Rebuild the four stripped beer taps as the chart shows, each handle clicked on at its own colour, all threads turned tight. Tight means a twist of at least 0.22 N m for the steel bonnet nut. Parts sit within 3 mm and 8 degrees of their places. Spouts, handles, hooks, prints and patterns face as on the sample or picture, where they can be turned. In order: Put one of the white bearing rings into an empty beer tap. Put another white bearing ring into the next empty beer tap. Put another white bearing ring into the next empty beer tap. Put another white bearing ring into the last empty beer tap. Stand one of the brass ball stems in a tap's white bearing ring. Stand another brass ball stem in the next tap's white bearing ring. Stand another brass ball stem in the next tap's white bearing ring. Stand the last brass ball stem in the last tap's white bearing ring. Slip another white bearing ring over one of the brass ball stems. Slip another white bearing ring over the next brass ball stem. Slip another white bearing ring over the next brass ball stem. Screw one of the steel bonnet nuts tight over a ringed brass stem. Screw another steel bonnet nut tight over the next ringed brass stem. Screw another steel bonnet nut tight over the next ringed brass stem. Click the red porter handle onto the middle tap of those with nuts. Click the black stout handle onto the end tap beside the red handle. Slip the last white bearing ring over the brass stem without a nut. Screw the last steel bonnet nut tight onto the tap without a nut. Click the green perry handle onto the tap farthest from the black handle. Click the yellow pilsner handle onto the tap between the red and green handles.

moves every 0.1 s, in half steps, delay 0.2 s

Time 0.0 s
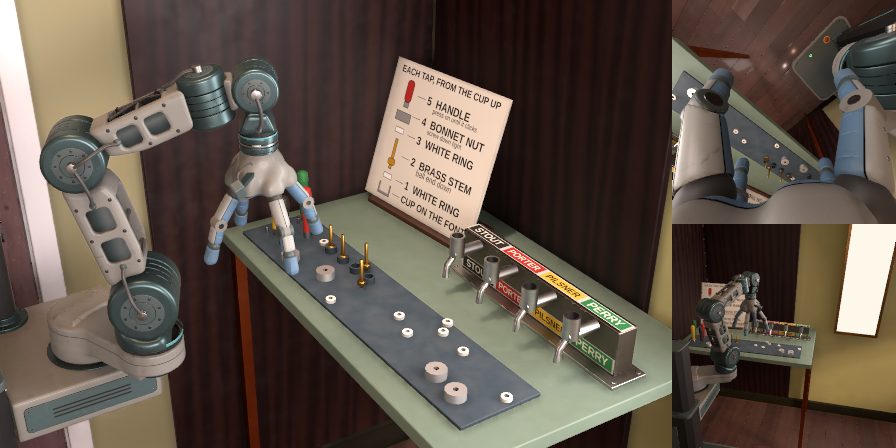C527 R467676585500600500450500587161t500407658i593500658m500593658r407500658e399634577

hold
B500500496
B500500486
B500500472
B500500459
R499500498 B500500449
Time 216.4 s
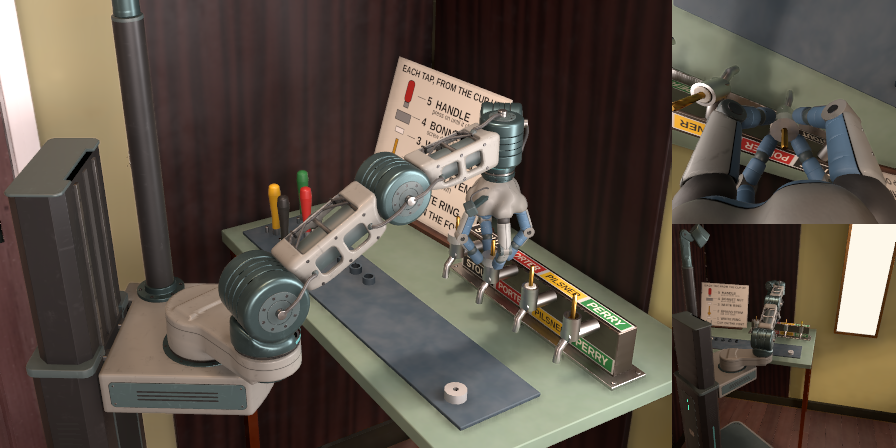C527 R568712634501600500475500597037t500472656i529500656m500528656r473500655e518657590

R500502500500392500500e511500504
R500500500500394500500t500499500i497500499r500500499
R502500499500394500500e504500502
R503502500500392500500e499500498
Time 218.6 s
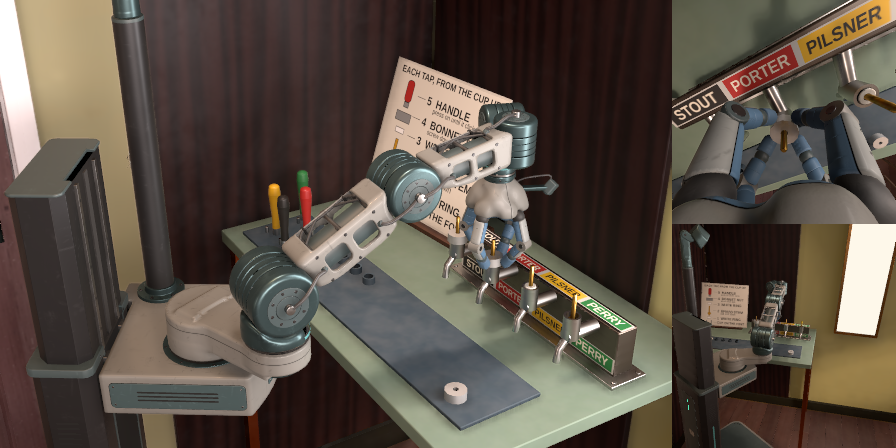C527 R568713634500600500434500424033t500475656i525500656m500527656r473500656e523656592

R500498500500514500500t500505498i494500498m500491497r507500498
R500498500500554500500
R500500500500590500500i493500497r508500497
R500500500500606500500t500506497i491500496m500489495r509500496
R500500500499608498500t500507497i490500496m500487495r511500496
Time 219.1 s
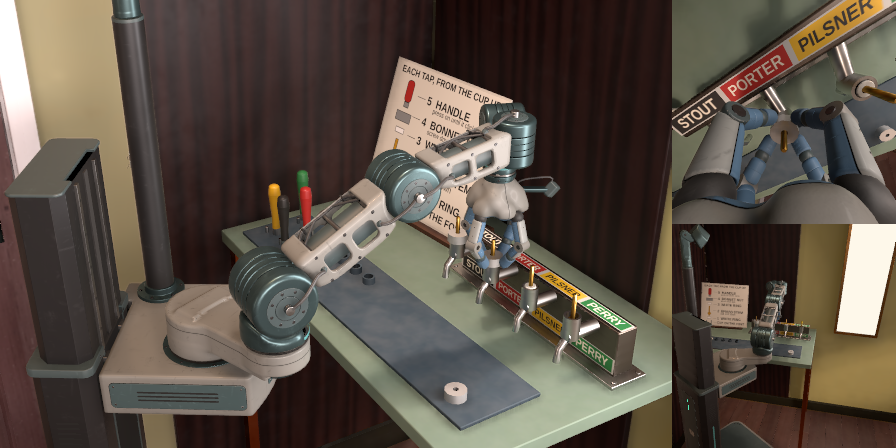C527 R568713634500600500417499445034t500475657i526500656m500528657r473500656e521656591

R500500500499608498500t500509497i488500495m500485494r513500495
R500498500502608499500
R501498502502608499500
R500500503499608498500t500508496
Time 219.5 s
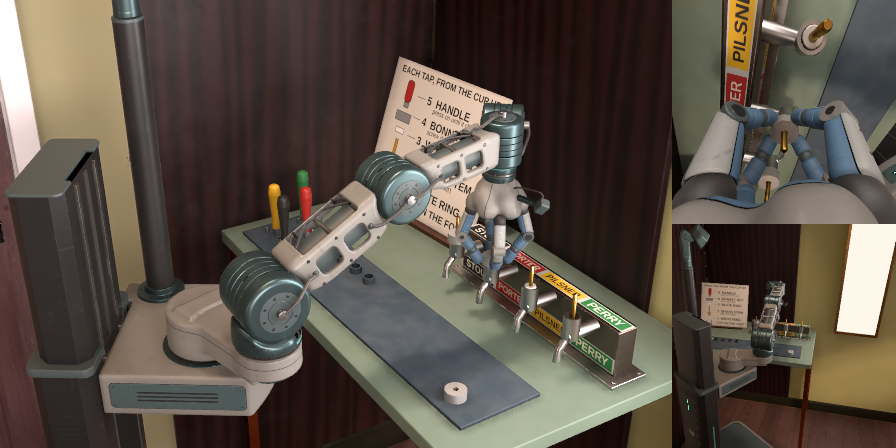C527 R568713634499600500403500523033t500475657i526500656m500527657r473500656e517656589

R501500502499608498500
R501500502500608500500
R501500502500608500500
R503500503499608498500
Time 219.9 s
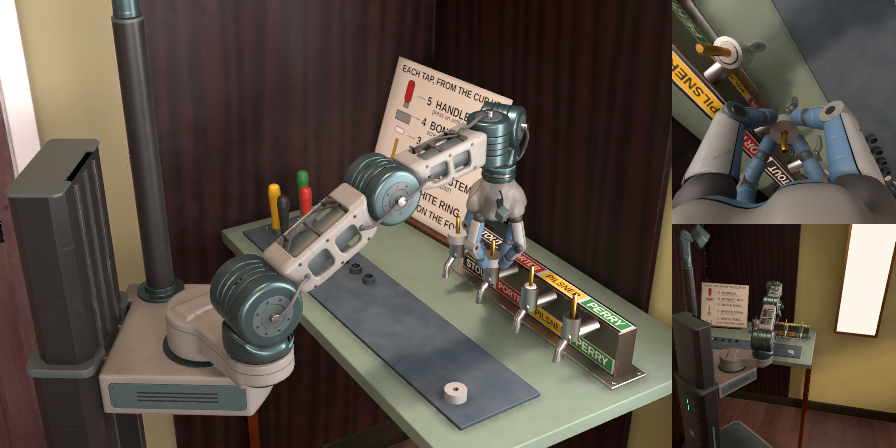C527 R567713634500600500450500587033t500475656i526500656m500527657r474500656e513656590

R503498503499608498500
R503498503502608499500e494504502
R504500502502608499500
R504500502500606500500e503500500
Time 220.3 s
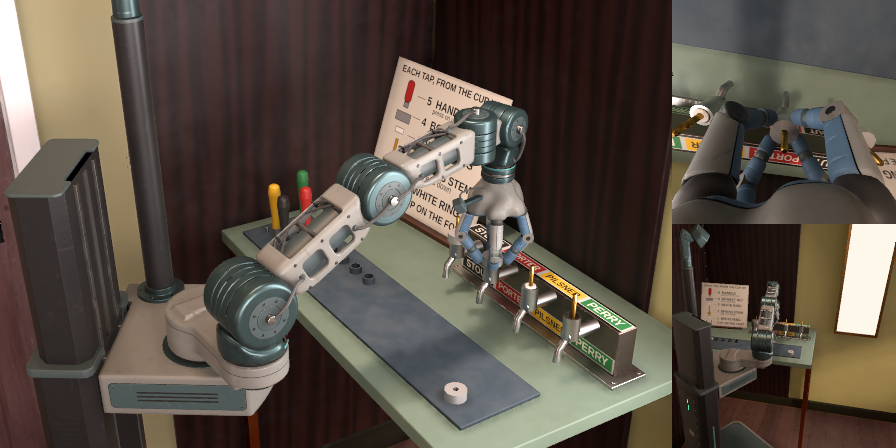C527 R567713634500600499519501598033t500475656i526500656m500527657r474500656e511658591

R504498502500606500500e506504498
R504500502500608500500
R503500500502608499500e503496497
R503500500500608500500i488499494m500487494r512499495
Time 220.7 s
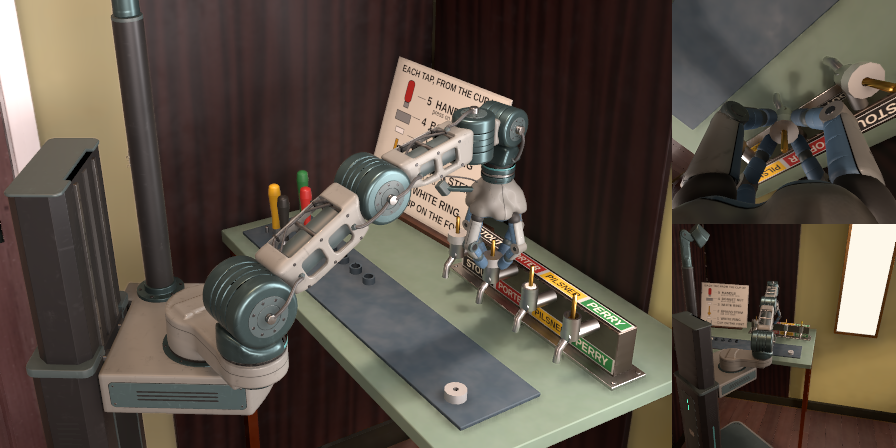C527 R567713634500600500589500545033t500474656i526500656m500526657r474500656e510657591

R504500499500608500500i488499495r512499495
R503500500500608500500i488499495r512499495
R503500500500608500500i488499495r512498495
R502500499502608499500i488498495r512498495e510506487
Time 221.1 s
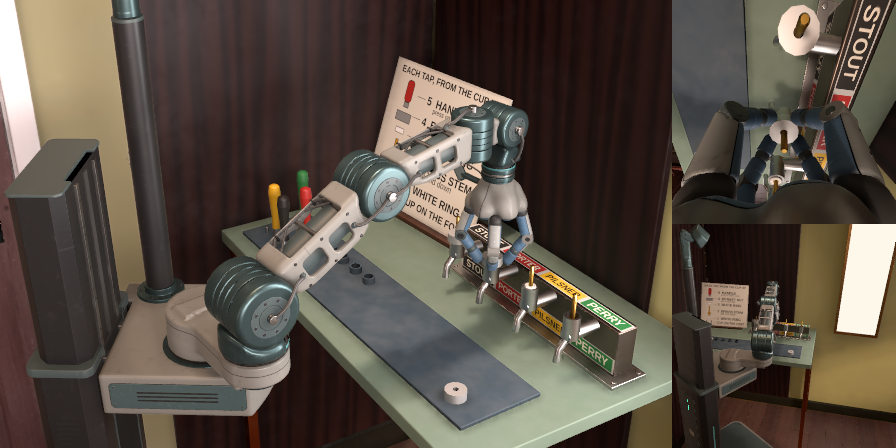C527 R567713634500600500594500465033t500474656i525500656m500526656r473500656e509656592

R502500499499608498500i488498495r512498495
R502498499500616500500i489498495r513498494e507500489
R502500499500612500500i489498495r513498495
R502500499502608499500i489498495r513498495
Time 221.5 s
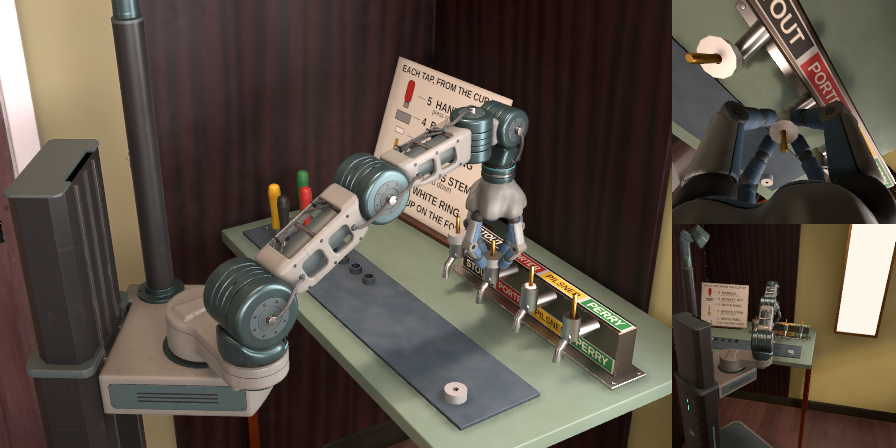C527 R567713634500600500550500413033t500475656i525500656m500526656r473500656e510658592

R502498499502606499500i489498495r512498495e494492505
R502498499500604500500i488498495r512498495
R502500499500604500500i488498495r513498495e496500524
R500500500500606500500i488498495r513498495
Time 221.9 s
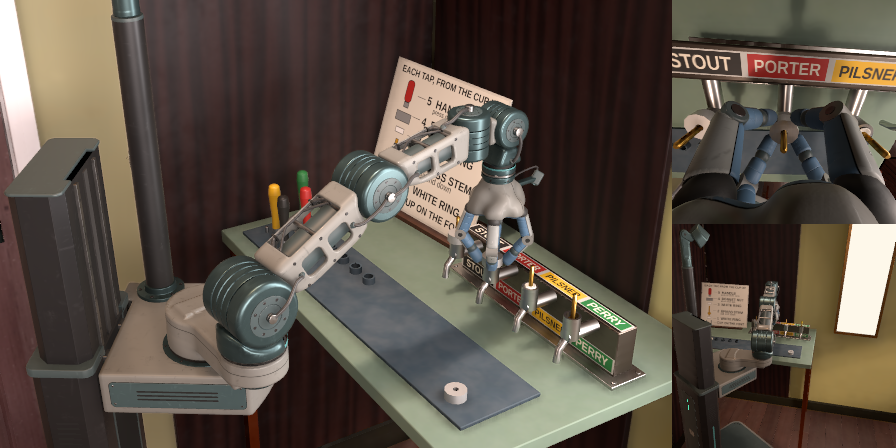C527 R568713634500600500469500405033t500475656i525500656m500527656r473500656e509657592

R500500500499608498500i489498495r513498495e505490537
R500500500499596498500i488498495r513498495
R500500500497558500500i488497495r513497494
Rt500508497i488497495m500486494r512497494e508492522
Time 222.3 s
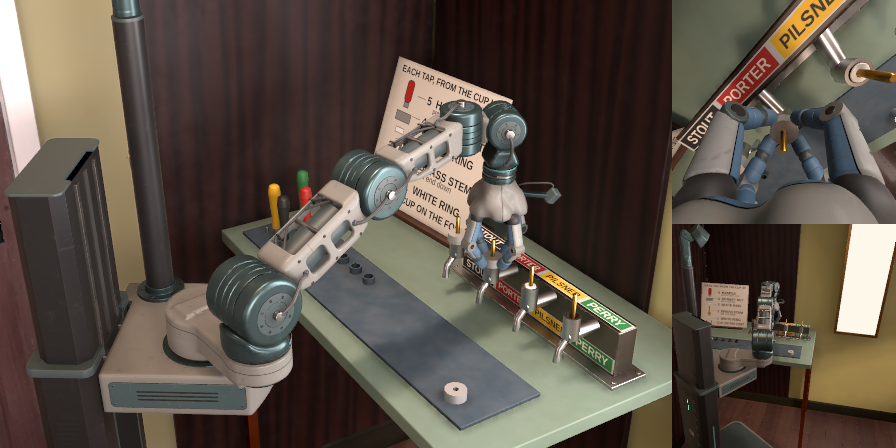C527 R568713634500600501410500456033t500475656i525500656m500527656r473500656e509658598

Rt500507498i491497496m500489495r510497496
Rt500505498i493498497m500491496r507498497
Rt500506497i491497496m500489495r509497496
Rt500504499i495498498m500494498r505498498
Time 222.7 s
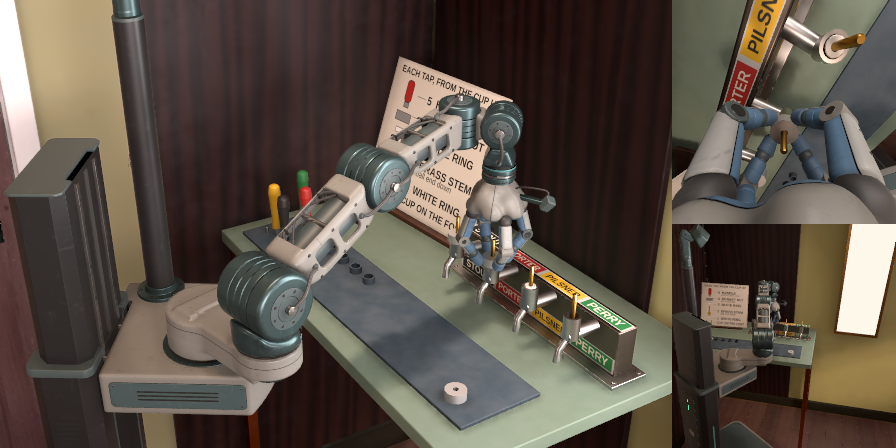C527 R568713634500600500402500481033t500475657i525500656m500527656r473500656e511657602

Rt500501500i498499500m500498500r502499500
R501498502500500500500t500499500i501500500m500501500r499500500
Rt500497500i503500500m500503500r497500500
R500500500
hold
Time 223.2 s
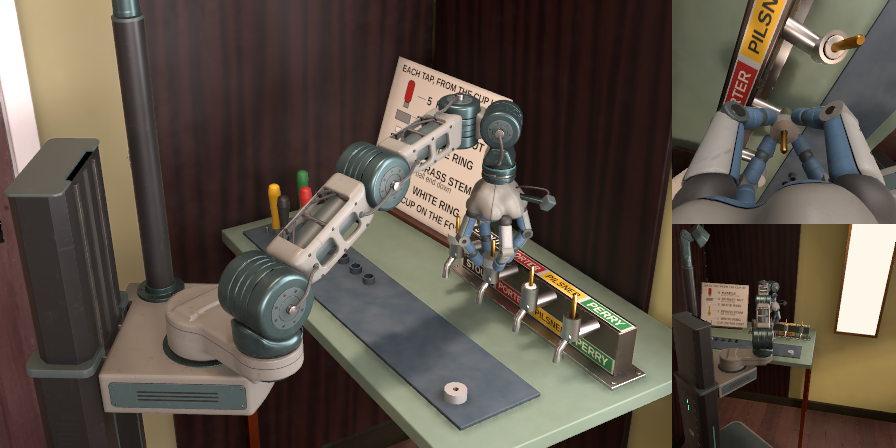C527 R568713634500600500402500480036t500474657i527500657m500529657r472500657e511657602

R500500500500490500500t500498500r501500500
R500500500500450500500t500498500i502500500r500500501
R500500500500412500500t500497501i502500501m500501501r499500501
R499500498500394500500i503500501r498500501
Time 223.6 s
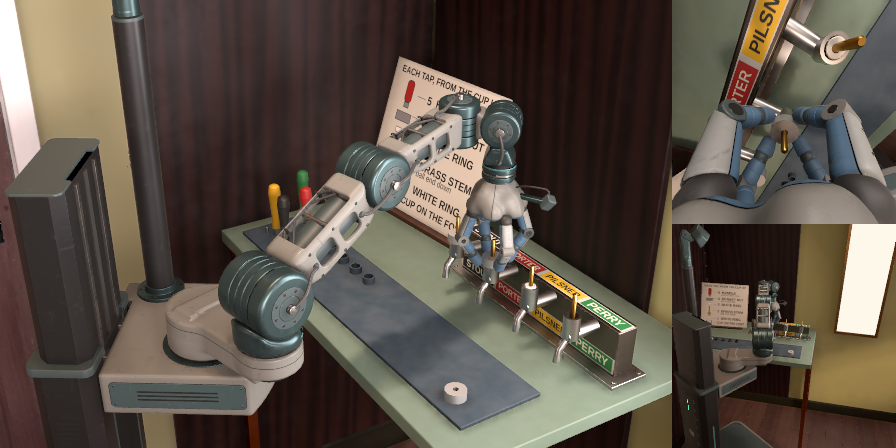C527 R568713634500600500404500473041t500471657i529500656m500530657r470500656e510657601

R500500500500392500500
R500498500503392500500m500501500
R500498500503392500500r499500500
R499498498500392500500
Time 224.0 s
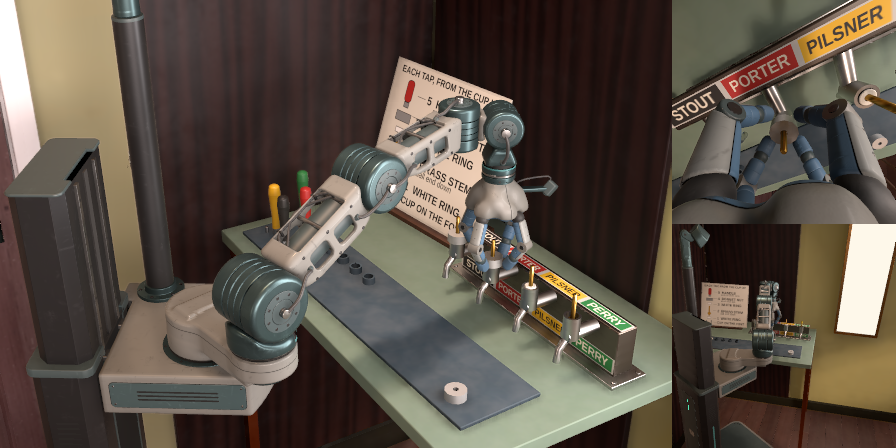C527 R568713634500600499452499413044t500468658i531500657m500531658r469500657e509657597

R500500500500394500500
R502500499501394502500
R502498499501394502500
R502498499500392500500e500506497
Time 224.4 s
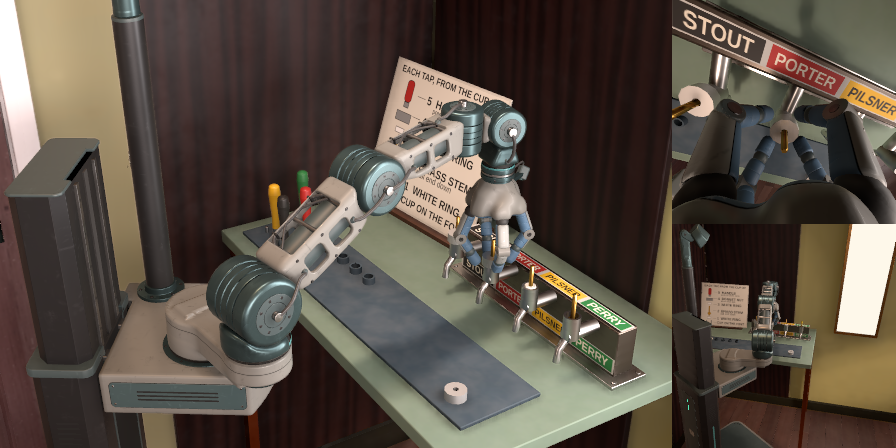C527 R567714634500600499530499405045t500468658i532500657m500532657r468500657e509656593

R501498502500392500500
R500500503500392500500
R500500500500392500500
R500498497500392500500
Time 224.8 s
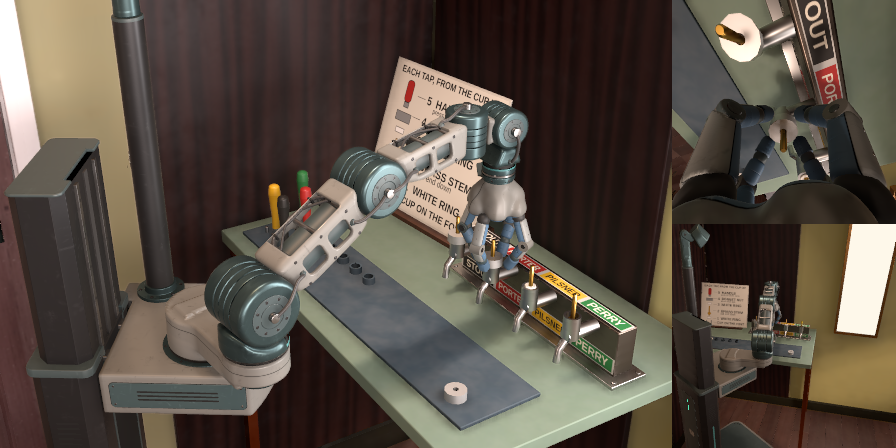C527 R568713634500600500585500448045t500468658i532500657m500532657r468500657e509655593

R500498500500392500500
R500500500500392500500
R500500500500392500500
R500500500500392500500
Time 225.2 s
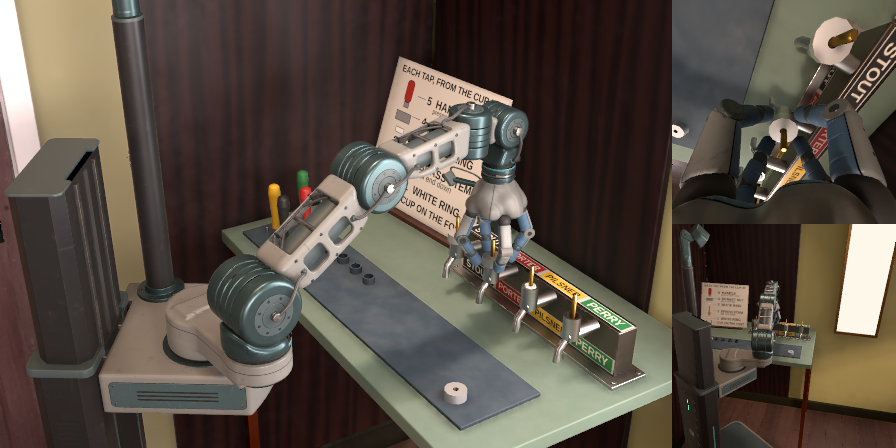C527 R568713634500600500596500527045t500468658i532500657m500532657r468500657e509653592

R502500499498392501500
R500500500498392501500e517534492
R500500500500392500500
R500502497500394500500
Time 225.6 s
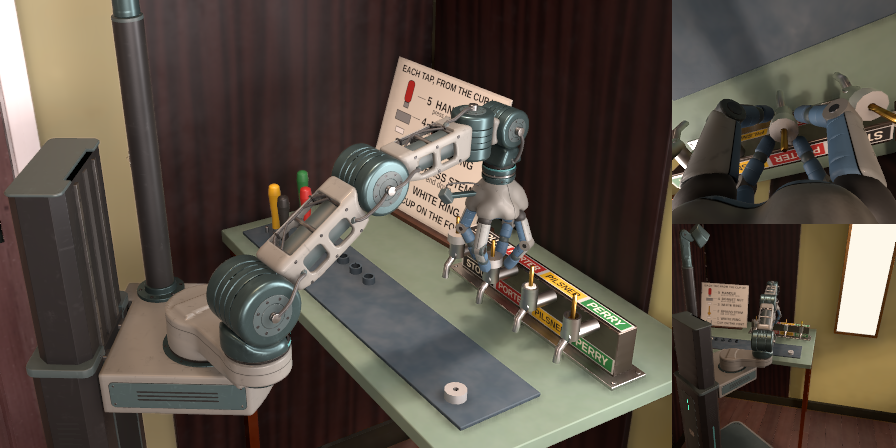C527 R568713634500600500547500589045t500468658i532500657m500532657r468500657e510654591

R498500501500394500500
R500500503500392500500
R502500499501392502500
R500502500501392502500
